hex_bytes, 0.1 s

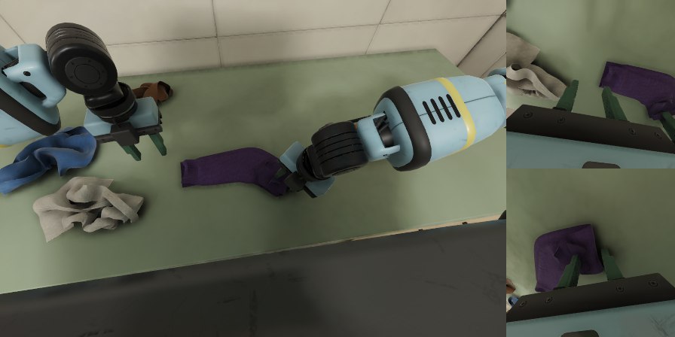R 84 459 248, -24 94 24, 71 34 -62, 39. L -229 369 273, 1 100 0, 97 -1 25, 45. Base. Head -8 58. Camera 1281, 0 85 53, 100 0 0

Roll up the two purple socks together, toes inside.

80280380D800800800B2880080080080080080097E800800800800800
